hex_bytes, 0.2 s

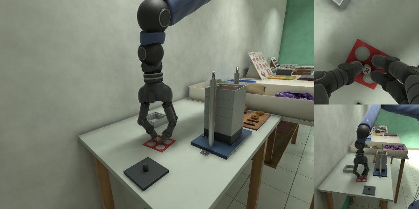R -9 252 493, 3 100 -1, 97 -3 -22, 14, tips 0 -19 177, 15 18 178, -15 18 178. Camera 286, -2 29 96, 100 6 0

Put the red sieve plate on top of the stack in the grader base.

802800830800800800F708008288008007DA8018007DB801
